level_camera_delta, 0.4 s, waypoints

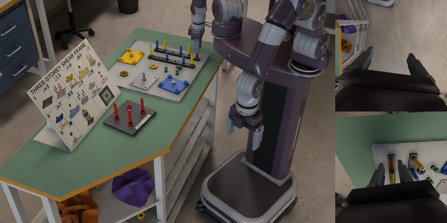R 127 1180 1879, 0 100 0, -27 0 -96, 38. L 228 996 1032, 0 100 0, 71 0 -70, 94. Base. Camera 2031, -1 65 76, 100 2 0

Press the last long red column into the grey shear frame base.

R499500500501500500462 L500500500 B500500500
